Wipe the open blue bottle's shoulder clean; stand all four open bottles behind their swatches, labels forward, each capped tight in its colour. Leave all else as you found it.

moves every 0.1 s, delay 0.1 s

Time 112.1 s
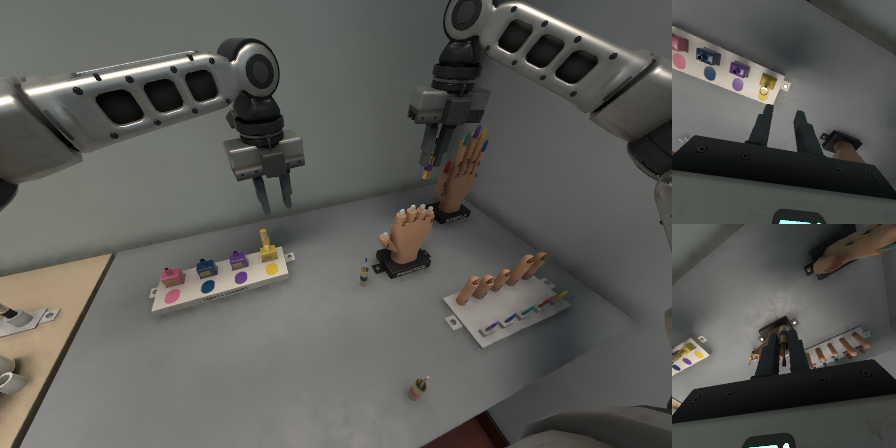C540 R547550355500600500600500507014e596520308 L473564337500600500586500551030e423518286 E484541

hold
hold
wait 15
B497500496
B487500483
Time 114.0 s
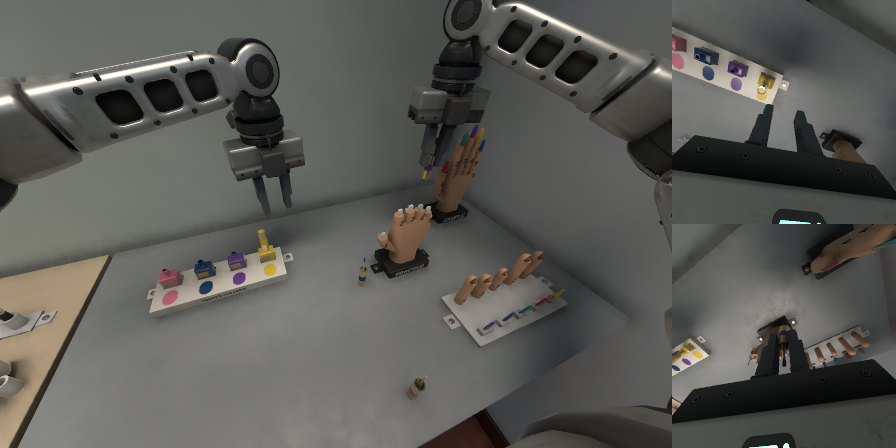C541 R547550355500600500600500507014e596520308 L473564337500600500586500551030e423518286 E484541

B474501465
R503499498 B462502448
L502499499 B455502439
B453502436
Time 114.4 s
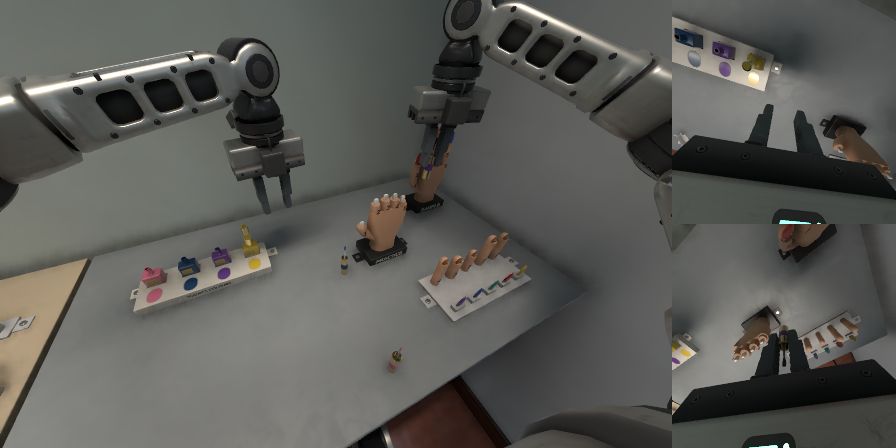C541 R547550355500600499600500507014e596520308 L473564337500600500586500551030e423518286 E484541

L501500500 B456503439
B463502449
B474501464
L498500501 B488500483
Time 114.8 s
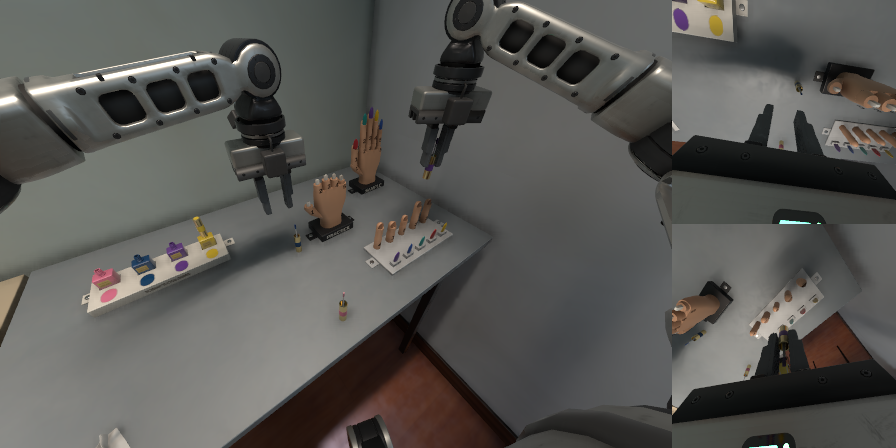C540 R547550355500600500600500507014e596520309 L473564337500600500586500551030e423518287 E484541

R498501501
L497501501
R499500501
hold
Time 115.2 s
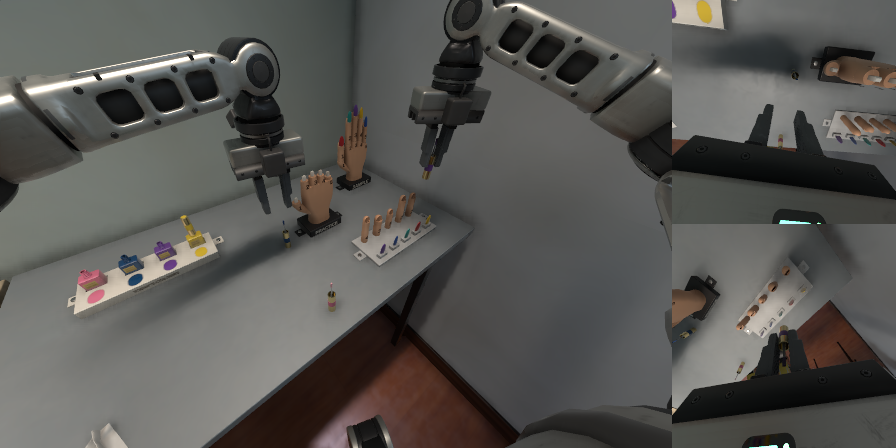C541 R547550355500600500600500507014e596520308 L473564337500600500586500551030e423518286 E484541

hold
hold
L500498500500493497500
L500496500499484494504
